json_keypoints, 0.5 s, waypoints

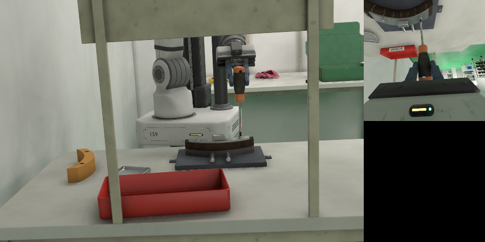R 385 310 1075, 72 22 -66, -29 96 0, 33. Camera 1737 568 1255, -93 -30 -21, -29 95 -6
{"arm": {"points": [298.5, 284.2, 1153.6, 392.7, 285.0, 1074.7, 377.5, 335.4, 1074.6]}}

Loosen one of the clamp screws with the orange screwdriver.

{"arm": {"points": [299.6, 284.6, 1167.9, 387.9, 300.1, 1087.4, 382.1, 319.3, 1087.3]}}
